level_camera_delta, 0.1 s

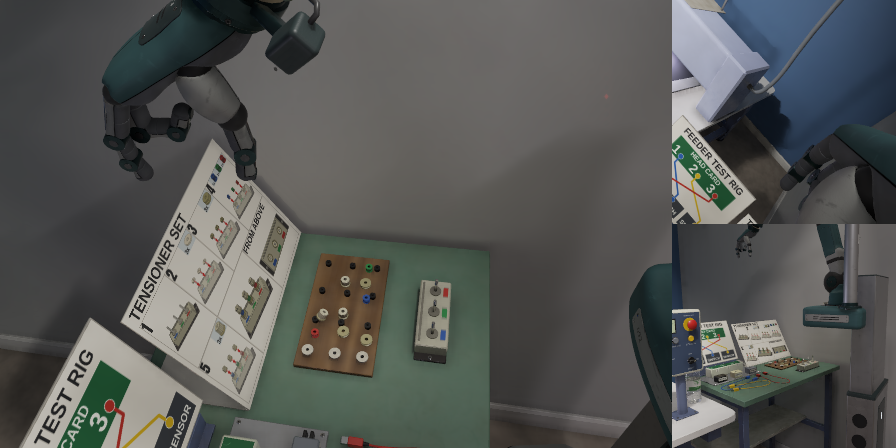R -133 291 326, -1 100 0, -100 -1 4, 46, tips 15 3 125, 16 85 125, 6 43 74. Camera 1824, -5 75 66, 100 6 0

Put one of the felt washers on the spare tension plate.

R483542530501505502485t500510500i500488500m500500500
